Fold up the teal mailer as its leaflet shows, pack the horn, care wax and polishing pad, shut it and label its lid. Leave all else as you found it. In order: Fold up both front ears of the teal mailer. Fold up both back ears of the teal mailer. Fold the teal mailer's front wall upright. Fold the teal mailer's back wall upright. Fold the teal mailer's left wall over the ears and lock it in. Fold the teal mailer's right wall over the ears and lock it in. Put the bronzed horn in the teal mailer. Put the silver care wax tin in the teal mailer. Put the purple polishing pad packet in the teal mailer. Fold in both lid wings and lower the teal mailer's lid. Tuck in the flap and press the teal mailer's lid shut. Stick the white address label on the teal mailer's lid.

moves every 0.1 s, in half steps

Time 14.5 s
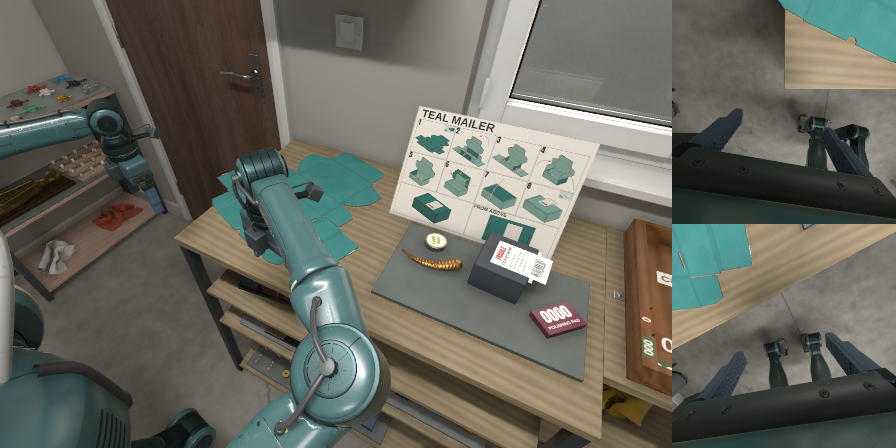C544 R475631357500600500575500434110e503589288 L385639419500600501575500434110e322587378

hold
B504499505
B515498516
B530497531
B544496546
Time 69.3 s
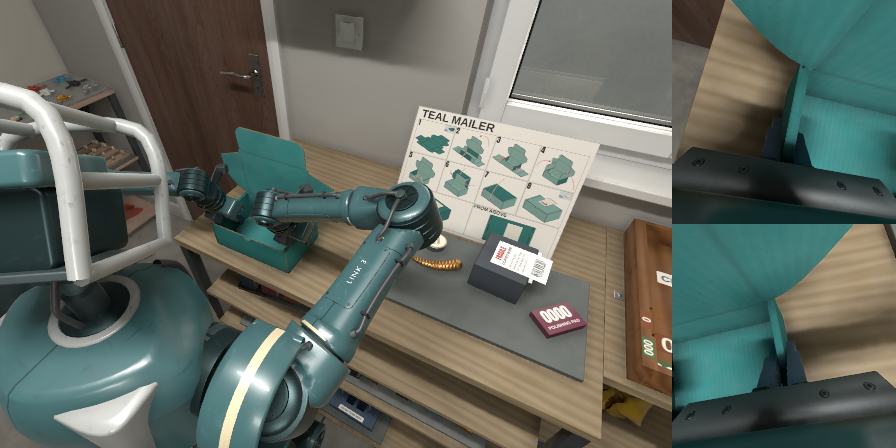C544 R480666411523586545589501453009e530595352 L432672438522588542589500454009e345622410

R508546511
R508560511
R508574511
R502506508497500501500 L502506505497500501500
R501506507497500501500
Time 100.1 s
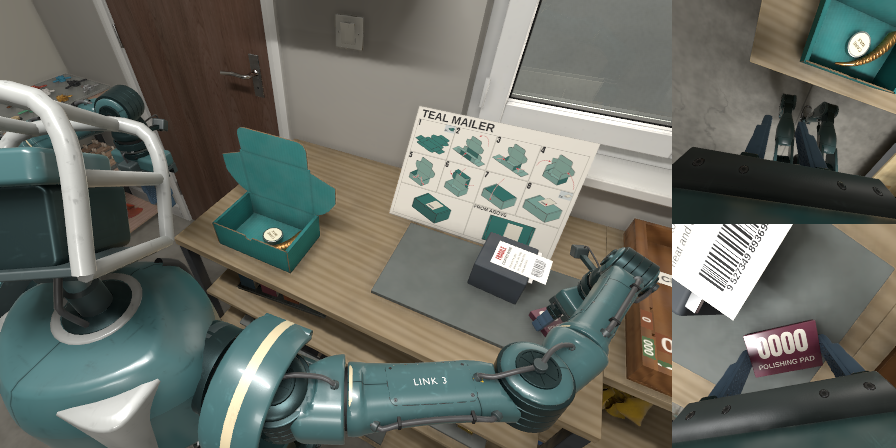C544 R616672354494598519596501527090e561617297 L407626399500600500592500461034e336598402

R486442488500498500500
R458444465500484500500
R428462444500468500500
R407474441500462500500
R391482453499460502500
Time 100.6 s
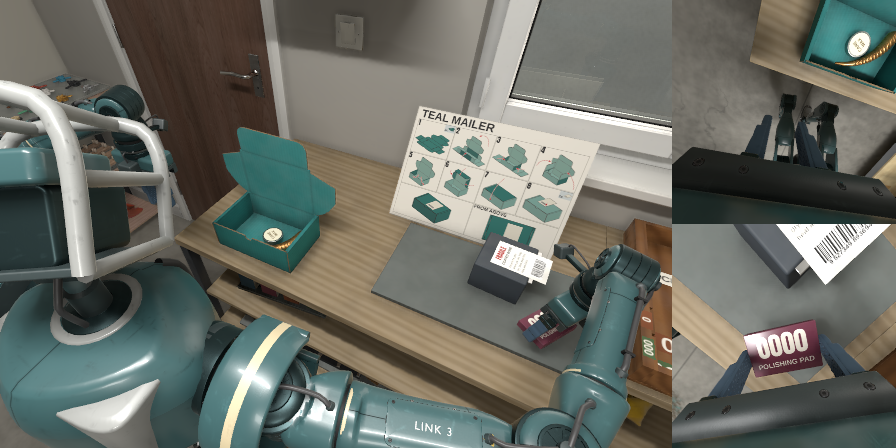C544 R600660343491598517588500547090e559616277 L407626399500600500592500461034e336598402

R380484481499464502500
R375484510501470503500
R375484531501476503500
R377484544499478502500
R379482552499480502500
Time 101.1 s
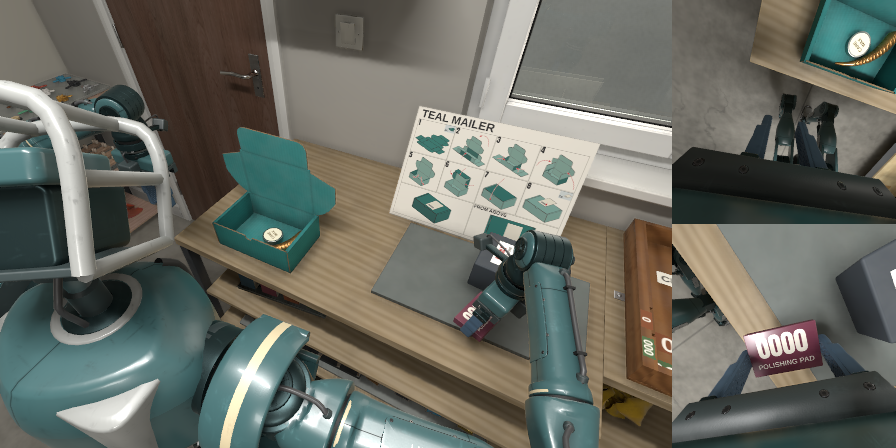C544 R570656347487598515575500566090e556618268 L407626399500600500592500461034e336598402

R381482557499482502500
R385484562501482503500e515482554 Le498500499
R387484563501484503500e514474565
R388482566500486500500
R389486568499486502500
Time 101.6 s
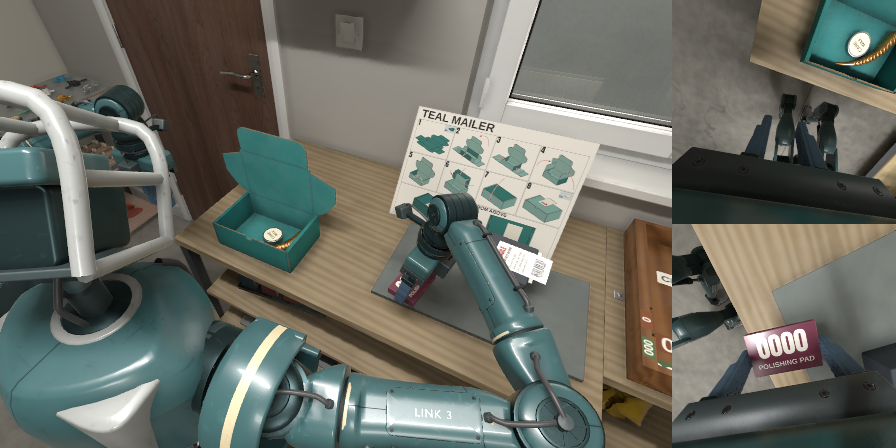C544 R536651365485598512563500578090e560612284 L407626399500600500592500461034e336598402

R391488568501484503500
R391486568502484501500
R391486568502484501500e486466607
R391490568499484502500e476466613
R391492568500486500500e467472612
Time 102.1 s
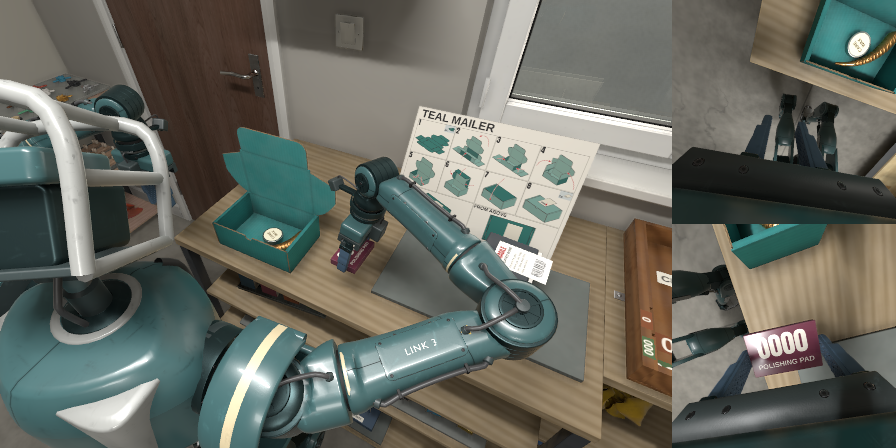C544 R506647383483598509551501586090e558604312 L407625399500600500592500461034e336598402

R390494569502488501500e456476611
R392496570e448478606
R395498570502498501500e439482601
R394502571e429486598
R396506572e421490593
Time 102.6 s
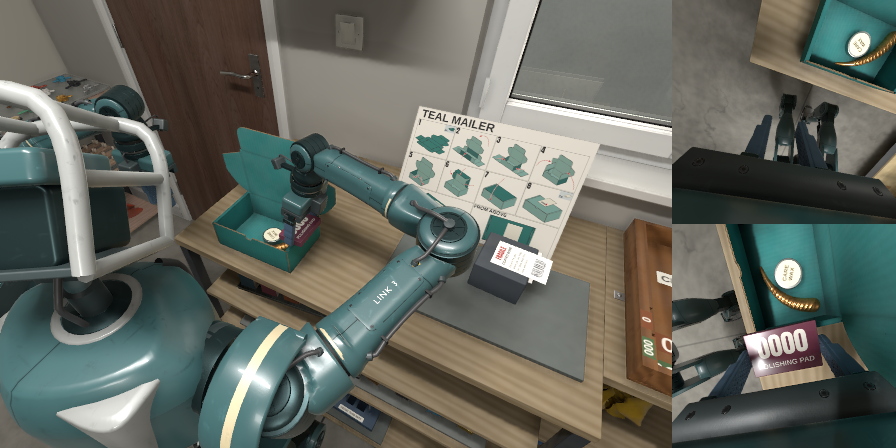C544 R477647402482598508547501588090e542599342 L407626399500600500592500461034e336598402

R397510573e412496588
R397514573e408502579
R396516575e400508572
R398516576e392512566
R411514565e401514550
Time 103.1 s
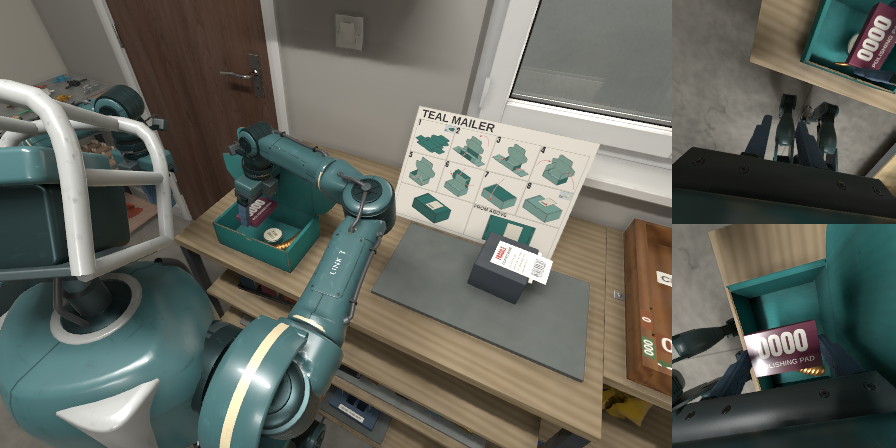C544 R448651421482598508547501588090e515600363 L407626399500600500592500461034e336598402

R432512552e416512536
R461506533
R488502514
hold
hold
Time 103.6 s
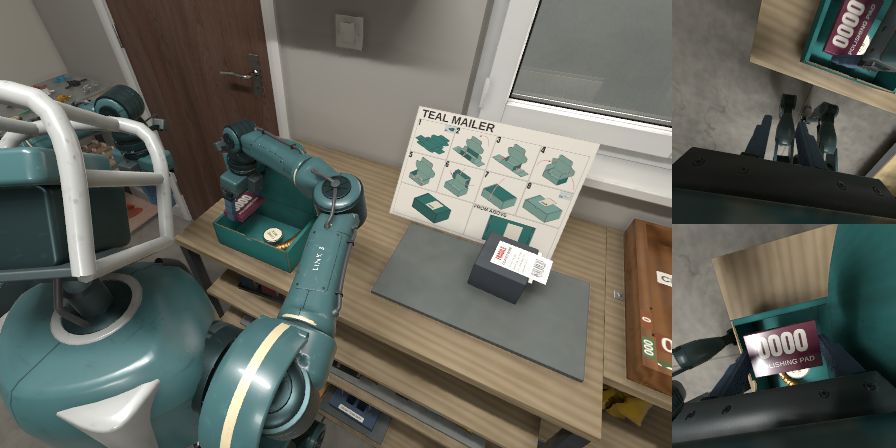C544 R441652427482598509547501588090e503601368 L407626399500600500592500461034e336598402

hold
hold
R502516501
R499534502
R499550502
R499558502
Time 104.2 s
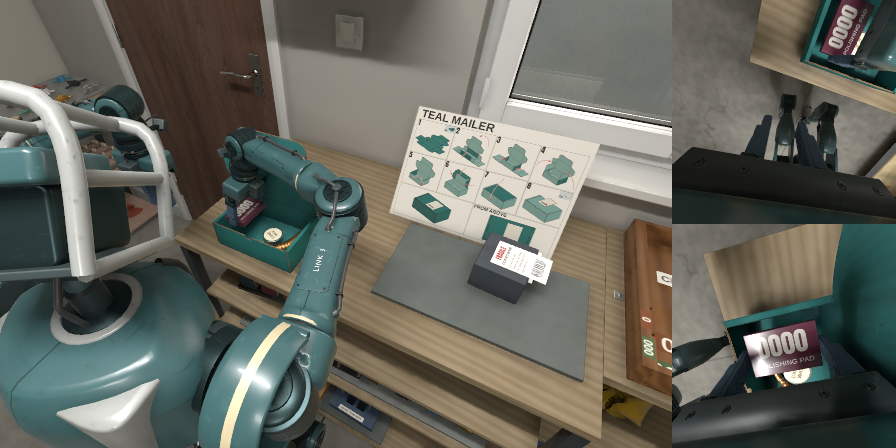C544 R441657427482598509547501588090e504605368 L407626399500600500592500461034e336598402

R500562500
R500560500e501522503
R500552500e498520503
R499540497e502518501
R501522498
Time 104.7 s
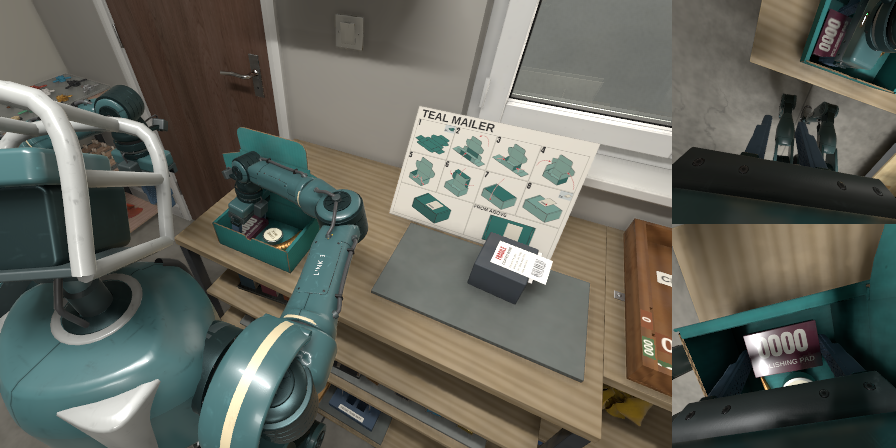C544 R441673427482598509547501588090e504612369 L407626399500600500592500461034e336598402

R502506501500500500508
hold
hold
R498500499
hold
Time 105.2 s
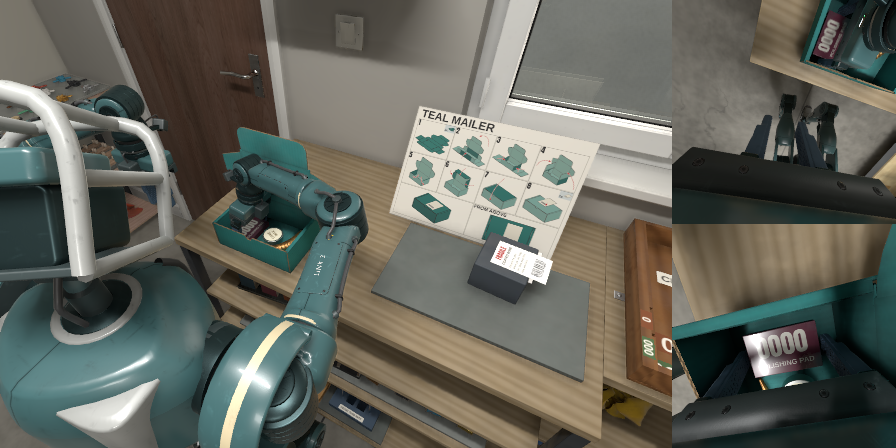C544 R441674427482598509547501588098e504612369 L407626399500600500592500461034e336598402

R500500500
hold
hold
R503480499 L489504524502512492522
R503456499 L478510552506524485500
R504436497 L471516577508536477500
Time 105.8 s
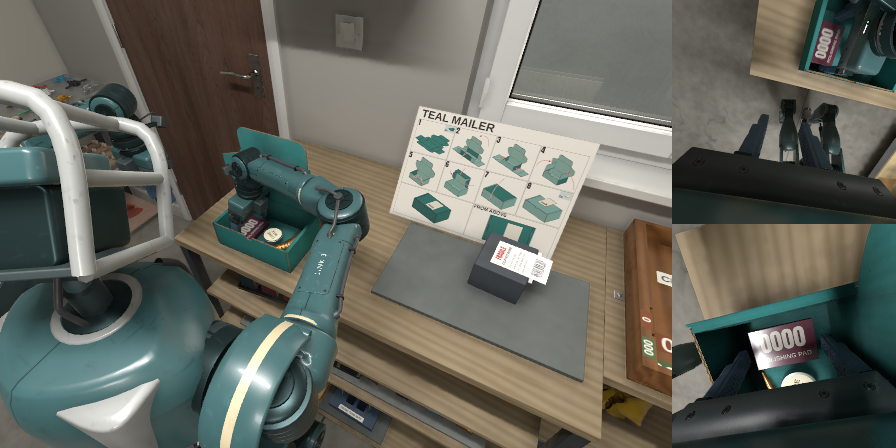C544 R441668427482598509547501588098e504610369 L404627407508600502586494450047e332602400

R505426496 L473518590511544472500
R506422497 L481516579512546470500
R506424494498504499482e501456489 L488512562512548470500
R509440480497526496500e508452486 L495508554512548470500
R511462465496550495500e517456482 L498508556513548468500
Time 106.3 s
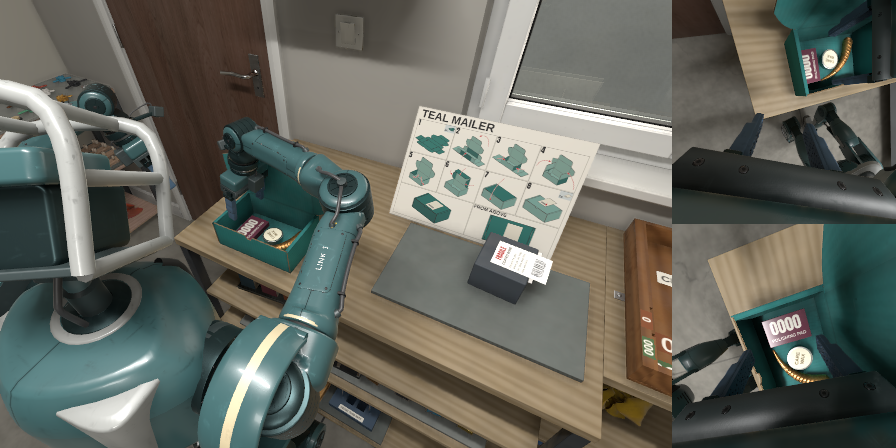C544 R443649423485598510558501581082e506599367 L400630426536593501552481417056e321611392

R509482464494560494500e513466484 L505508558512548470500
R507494472493564496500e503474490 L512508561512548470500
R506502473491564495500e499478493 L524508564512548470500
R507504472491562495500e497480494 L534508567512548470500
R507504472491564495500e497480494 L551508577512548470500
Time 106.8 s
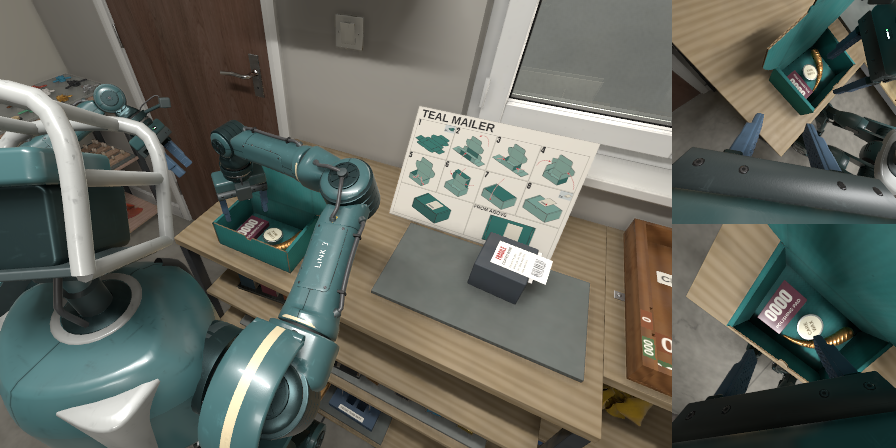C544 R445648416494599510591502540080e507592364 L404632441557581489509481402056e325615396

R507506472491564495500e497482494 L564508582512546470500
R507506472492560498500e499484493 L573508578512546470500
R507510472493556501500e504488493 L575506571513542473500
R507510474493552501500 L567504560510536478500
R508510477493546501500 L555504545508530482500
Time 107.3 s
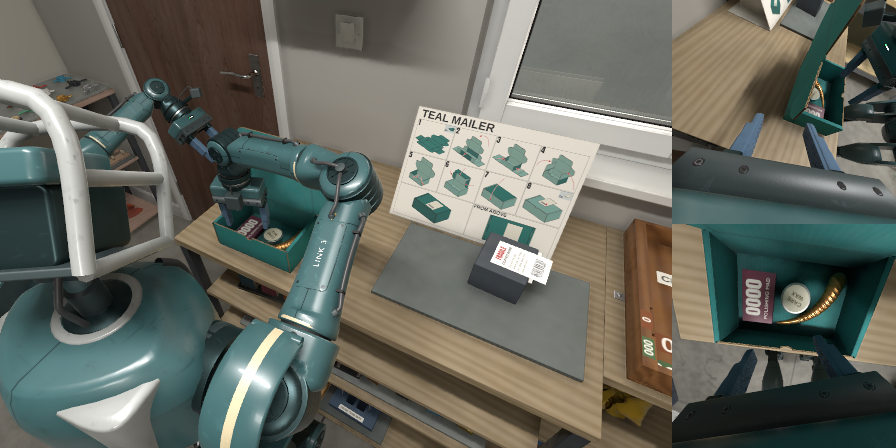C544 R447650408499600504599501487080e507588362 L422634461568567470466493406056e352618413

R505510478495542502500 L548506536507526483500
R505510480495540502500 L550512526506518490500
R506510481496538500500 L555522512
R505506487496526500500 L538520505
L515508502
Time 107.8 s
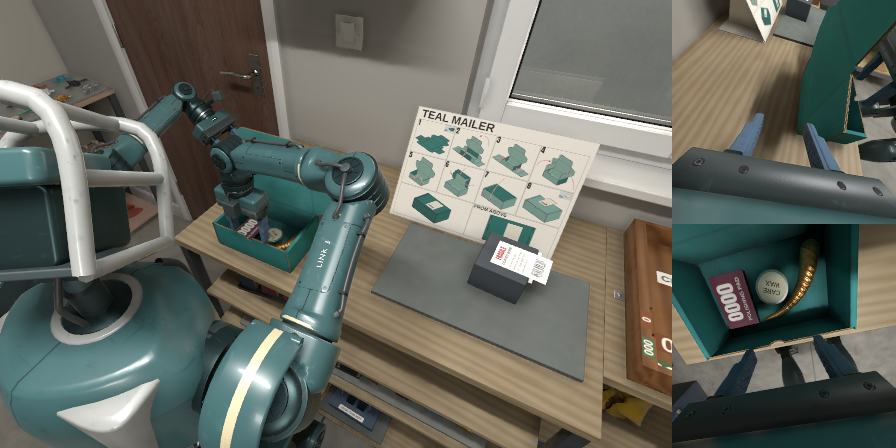C544 R448653403499600499588500453080e510587361 L436638467569562463453499412056e373617417

R500500500500502500500 L502500501
hold
hold
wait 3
L500498500
hold
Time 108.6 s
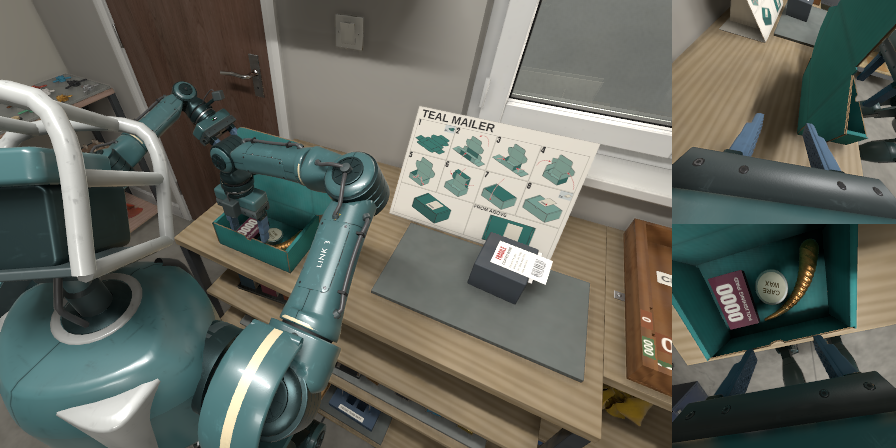C544 R448653403499600499588500453080e510587361 L436637467569562463454500411056e373617417

hold
hold
R500514500 L494498490
R501528498e498506503 L488496477
R499534497 L480496466e431512492
R499530497 L477500460e425512483
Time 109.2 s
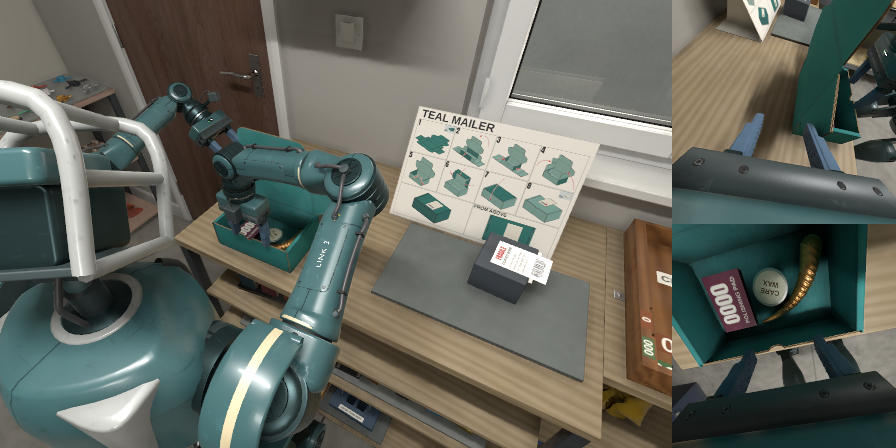C544 R448657403499600499588500453080e510588361 L434637463569563464454500411056e364619416

R501526498 L477506455e431514484
L480510454498502499500e437520478
L488512452e446514481
L500510452
L515500456
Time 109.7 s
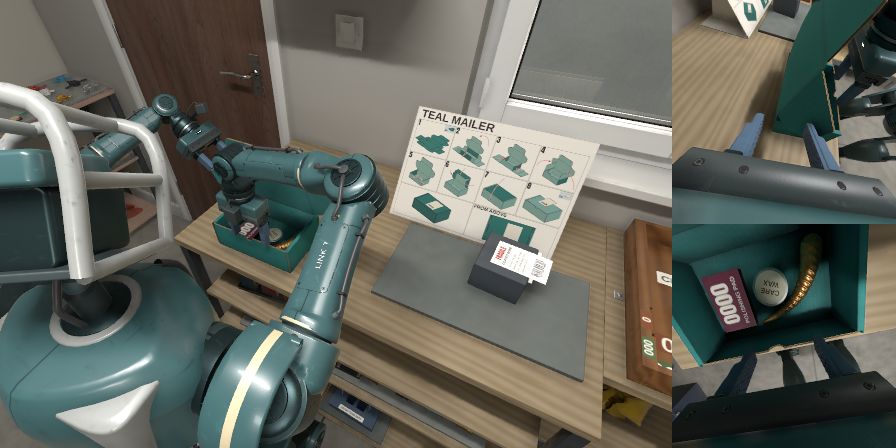C544 R448657403499600500588501453080e509588361 L429639449569562464454500411056e347623411

L530488466
L540482477
L548482483
L549484486
L548490488498500499486
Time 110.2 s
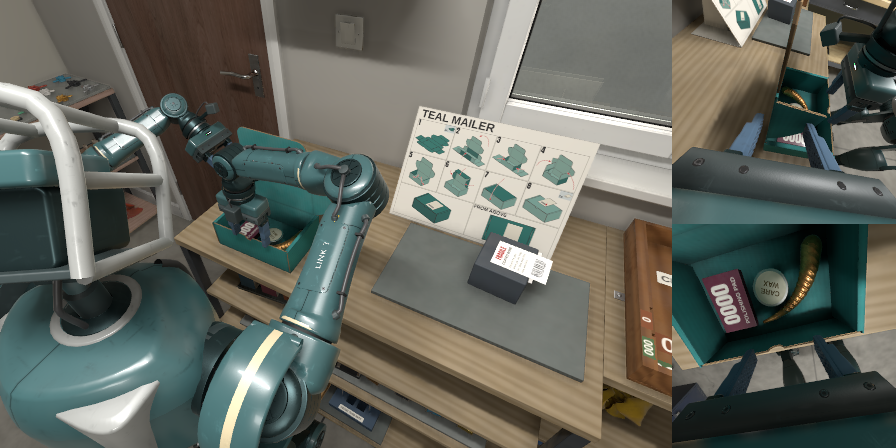C544 R448657403499600500588501453080e510588361 L438635443569563463453500412056e350622412

L533498498
L518502505500500500478
L509502509
L509504509500500500490
L509504509500498500486
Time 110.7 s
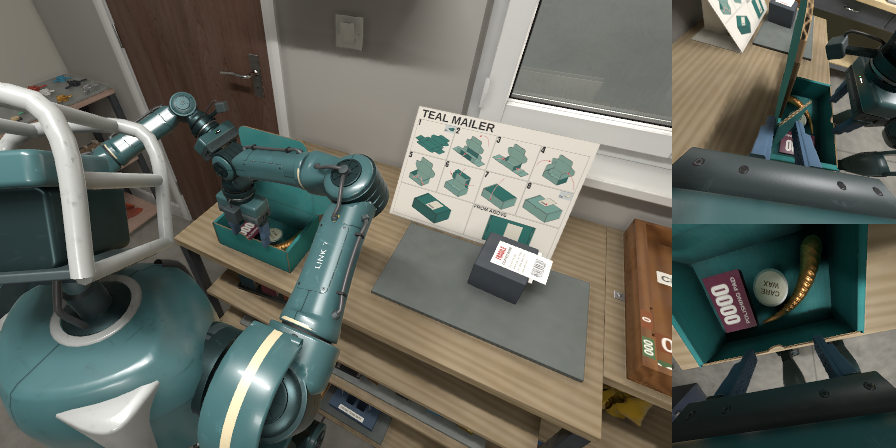C544 R448657403499600500588501453080e509588361 L445634443569562463453500412023e354622413

L509504509500498500490
L508504507500500500492
L506504506500500500493
hold
hold
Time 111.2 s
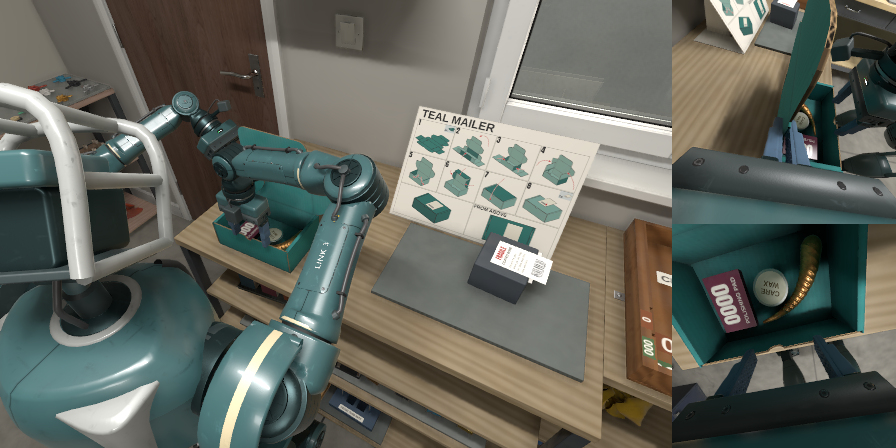C544 R448657403500600500588501453080e509588361 L446634444569562463453500412006e356622414

hold
R507494495500500504500
R520462493501500510500
R558440494506500515500
R594442495509500517500e600488436 L502504501
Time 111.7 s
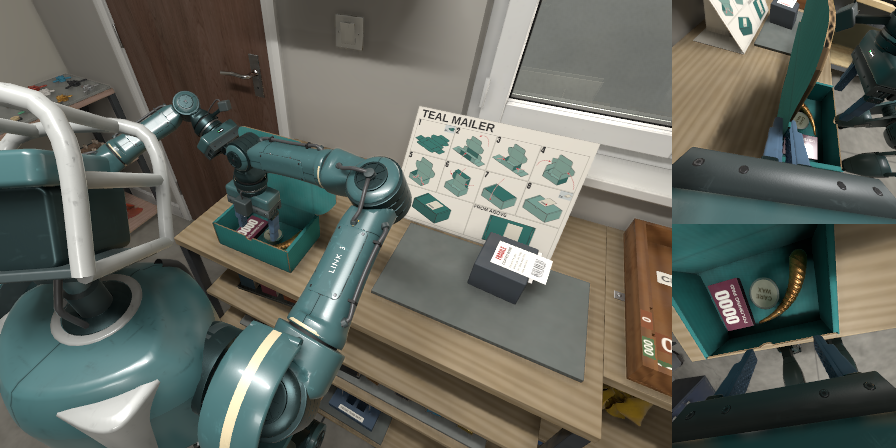C544 R457649402492600503588508453080e518586356 L446634444569562463453500412006e356622414

R617460499510500519500e609504423
R623474502510500519500e604522421
R627482502508500518500e592534421
R627482502508500518500e576532421
R626484504508500518500
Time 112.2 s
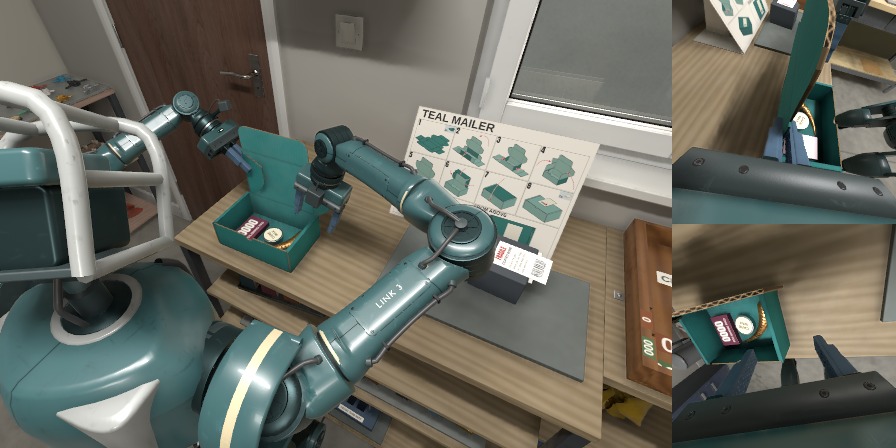C544 R491641402474596512585529455080e544592335 L446634444569562463453500412006e356622414

R623484509508500518500
R617486533507500513500
R597488556505500507500
R533494571e475498548
R473500569e459486564
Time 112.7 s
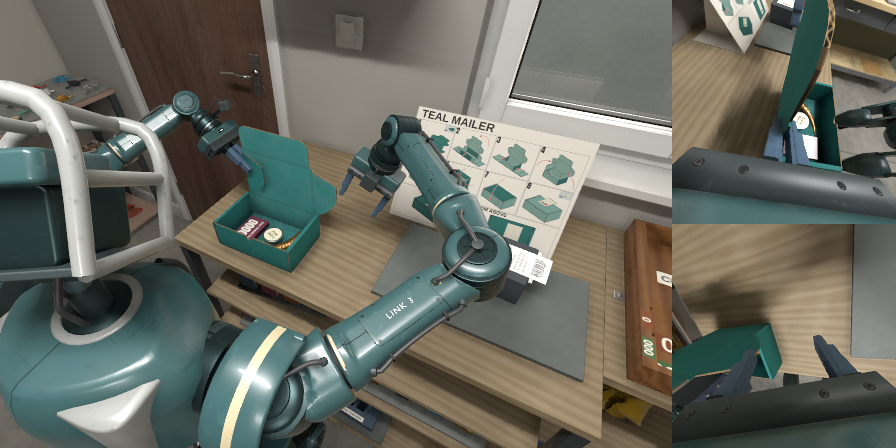C544 R513638412465592517581538457080e549598331 L446634444569562463453500412006e356622414

R455502528e478490531
R469500478
R470498456 L502504501500498500490
R459500459
R449500472
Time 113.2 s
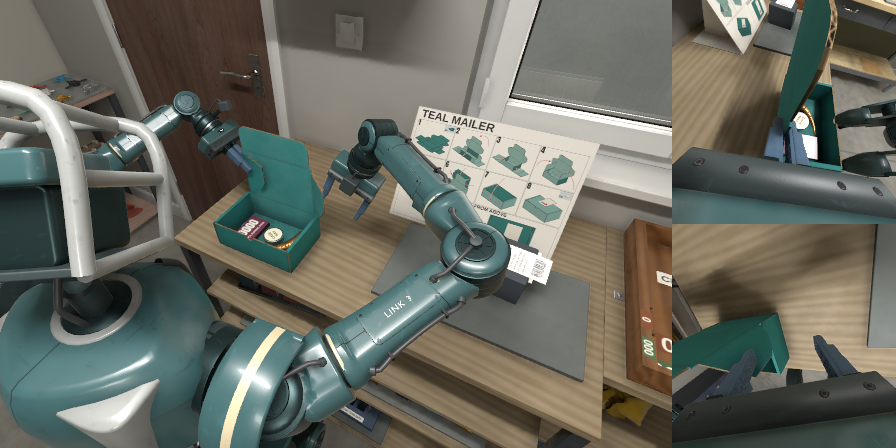C544 R501638409466593517582538456080e548597331 L446634444569562462452500412005e356622414

R445500483 L501504503499496502500
R443500500
R444502510e480490528 L499504502503496499500
R459508500e488490514 L494504490516496493500
R475514484 L488506480528496486500
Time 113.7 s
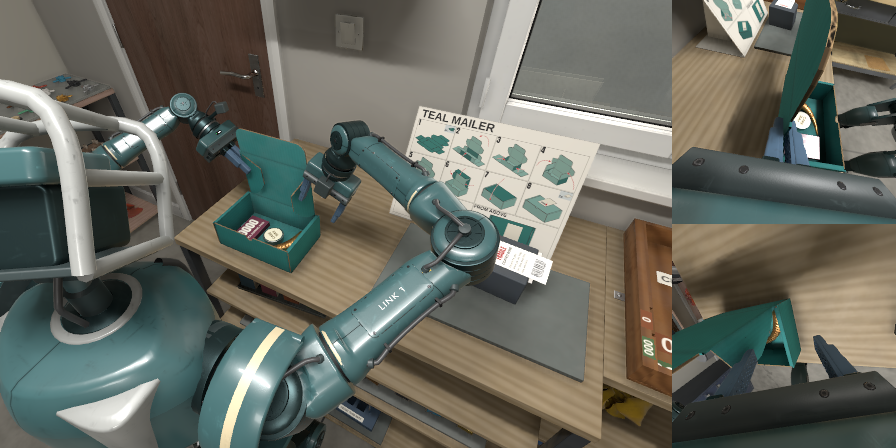C544 R490639409466593517582538456080e545594334 L446634443570562465452505413005e354622413

R484520475 L484508475536496481500e425512470
R486522476 L484510475536496481500
R488526477 L485514473536498481500
R488526480 L486516476536498481500
R490528481 L486518476536498481500
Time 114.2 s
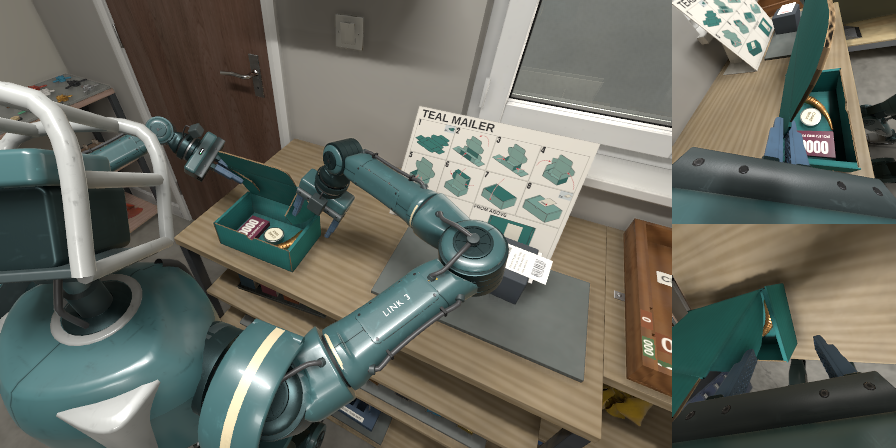C544 R486645402466593517582538457080e548596332 L441637435583555488458547422005e336626404

R491530483 L486520476536498481500
R492532486 L488522477536498481500
R494522485499500497500 L487524479536498481500
R507472479492500486500 L487526482534500480500
R517416470484500471500e472432505 L489526482532500484500
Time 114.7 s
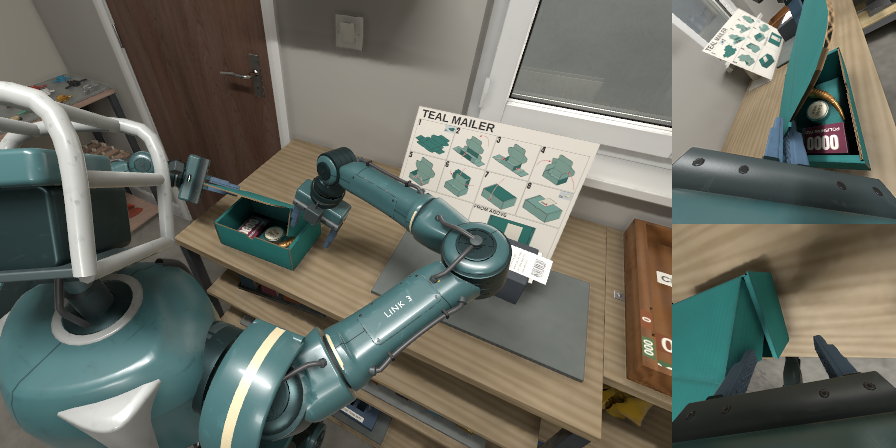C544 R486645396473595513584530455080e548596330 L438642430592539505470577444005e322630393

R502386471481500464500e449408517 L493518487519500490500
R479390479481500464500
R444414498484500471500
R411446519489500478500 L498504499497500501500
R394480537492500489500e397468571
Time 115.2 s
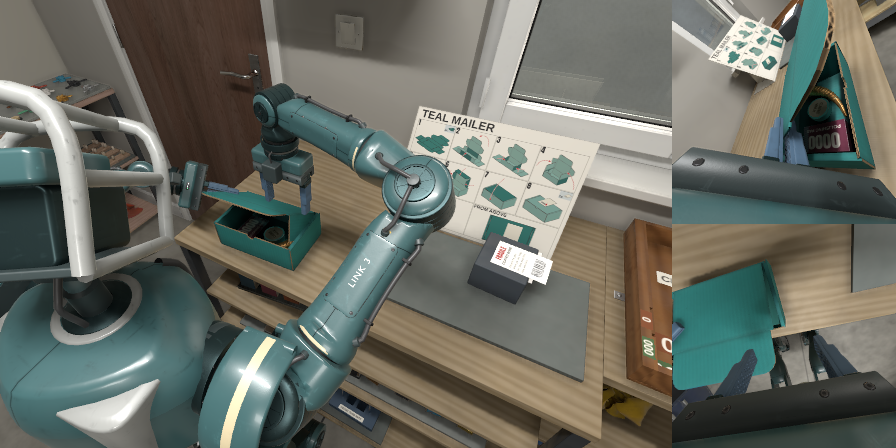C544 R472624396499600500588501453080e529576341 L438644429593537508472581449005e320630390

R390502546497500496500e399486565
R389512550e401500562
R391516551e402510557
R408512542e414512544
R429510533e432512528
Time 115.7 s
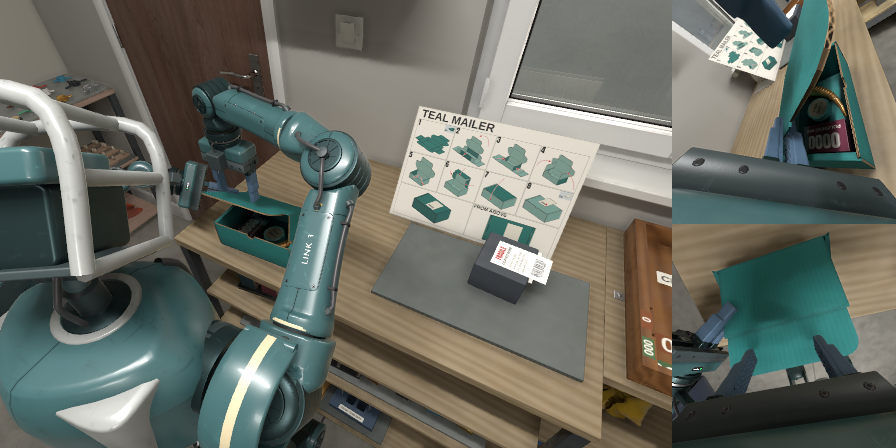C544 R446626407500600499588499453080e502576357 L438644429593537508472581449005e320630390

R462506520
hold
hold
hold
R499506497500496500500
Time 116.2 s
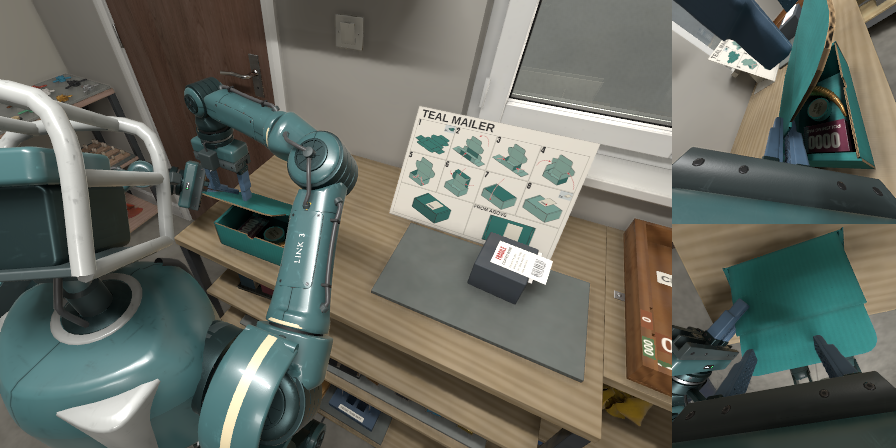C544 R441627409499600499588500453080e497577359 L438644429593537508472581449005e320630390

R499512493500494500500
R496524486
R493534480
R491542483
R492546489
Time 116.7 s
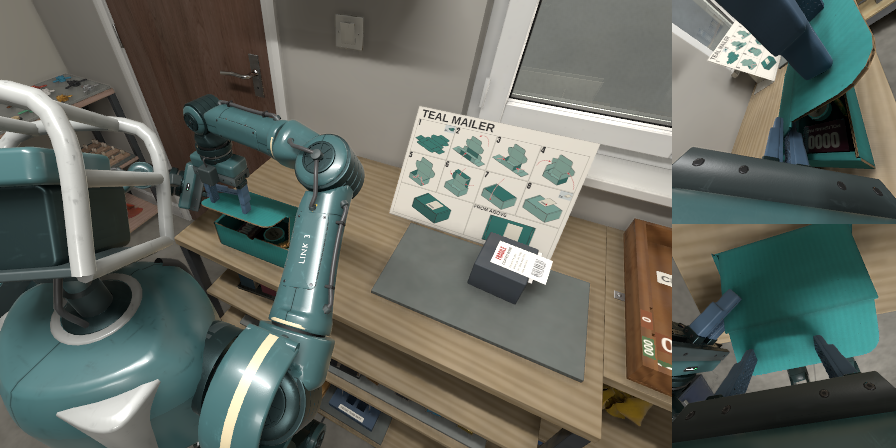C544 R440634405500600499589500455080e499578359 L438644429593537508472582450005e320630390

R497550498 L497500501
R503550506
R508550518
R511546525e499520511
R510538526
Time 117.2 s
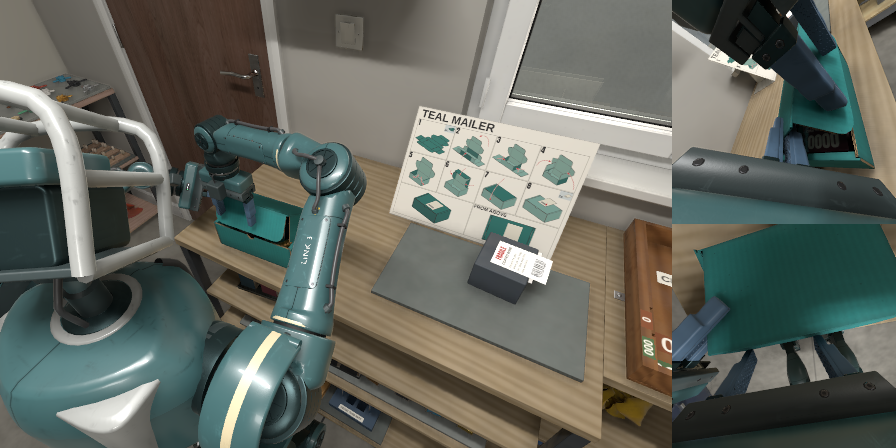C544 R441645408499600499590500456080e500583362 L438644429593537508472581449005e320630390

R514524528 L498500499498500499500
R509520517 L497506496506500497500
R503520504 L495512493513500493500
R498524495 L493516492517500491500
R498528495 L494520490519500490500
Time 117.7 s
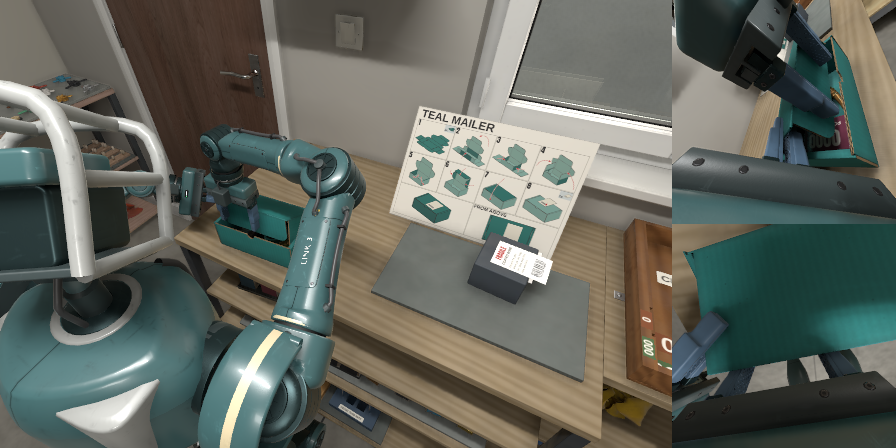C544 R442650410499600499590501456080e501586363 L437646428594531511477587456005e318631388

R498528492 L494520490521500491500
R499522490 L495520493518500492500
R500500484 L495518493516500493500
R505472480 L497516494513502493500
R514448487e513468480 L496512495
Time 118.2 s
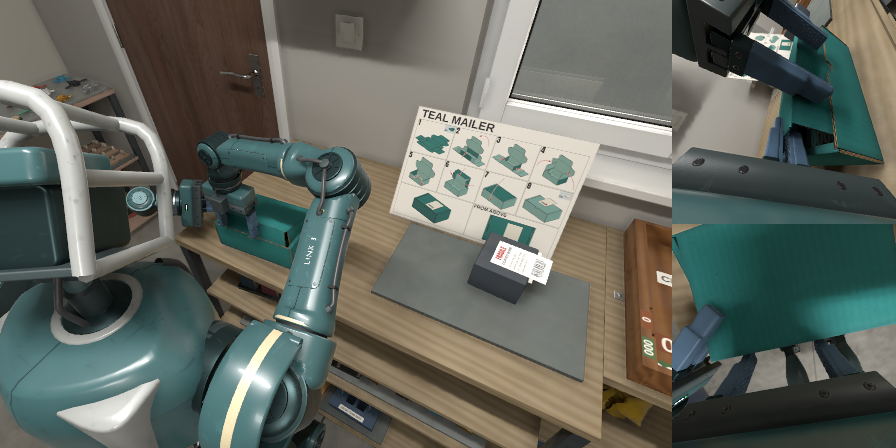C544 R442651405499600499589500455080e502586363 L437650426597520516485595473005e316634384

R524440498e516470479 L497508496502500501500
R536456525e515490490
R543482547e509508500
R534512542e505516507 L497506498497502501500e499496502
R519526524 Le500496500
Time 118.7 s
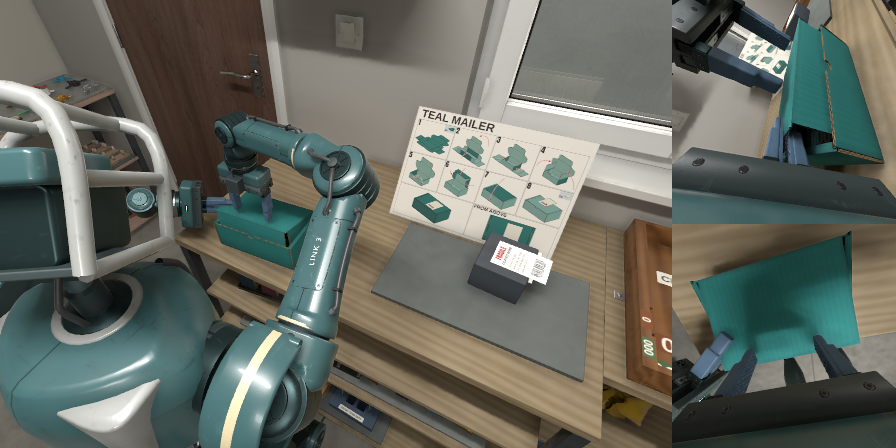C544 R450644412499600499589501455080e505584361 L437650426597520517485595474005e316634384

R508520511
R503508504
hold
hold
L500500500500500500500
hold
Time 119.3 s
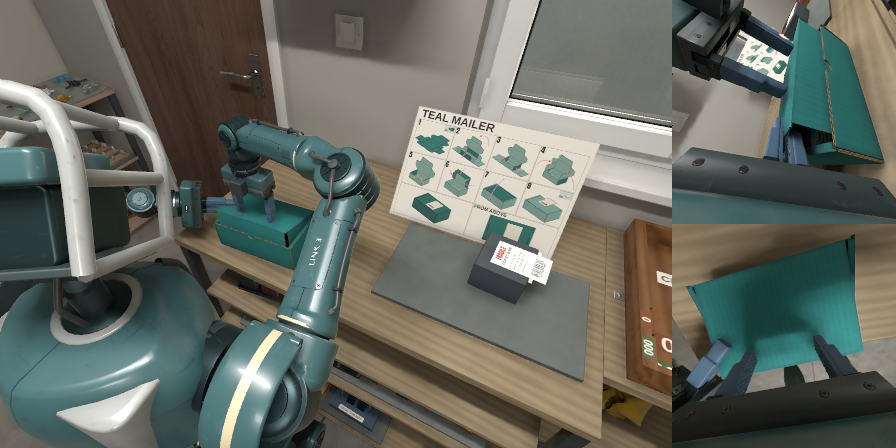C544 R451647413499600499589500455080e506585361 L437650426597520517485595474005e316634384

hold
hold
L500500500
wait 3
L500500500500500500520
hold
hold
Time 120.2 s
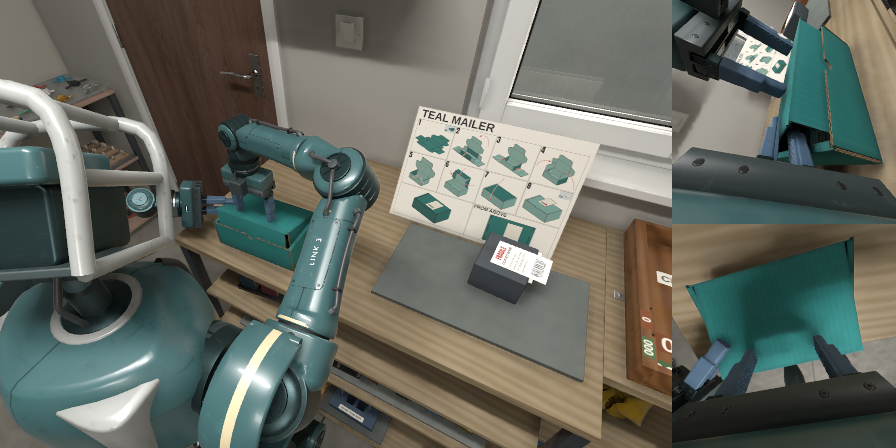C544 R451647413499600499589500455080e506585361 L437650426597520517485595475017e316634384

hold
hold
hold
L500500500
L489500503497506498500
L476498505495512497500
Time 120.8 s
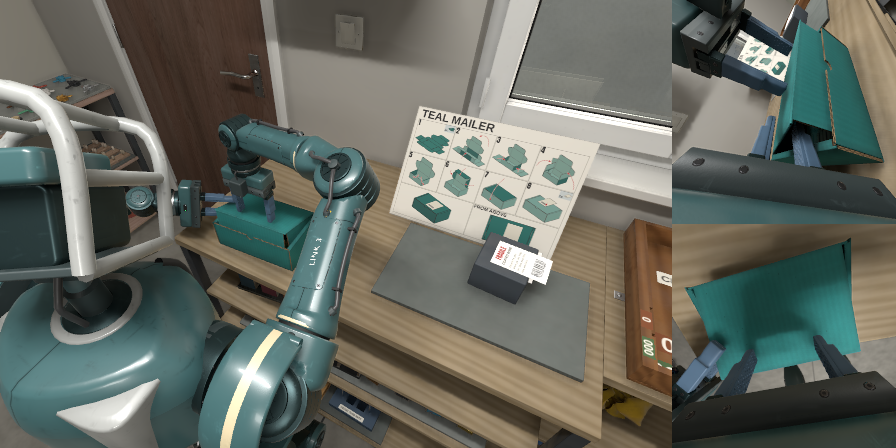C544 R451647413499600499589500455080e506585361 L435650427597520513485595473025e316634383

L468494508496516495500
L465494510497518494500e496518486
L462494511497520494500e501526489
R500502500 L462494511494518499500e501520494
R499508497500498500500 L474494510485502519500e496488500
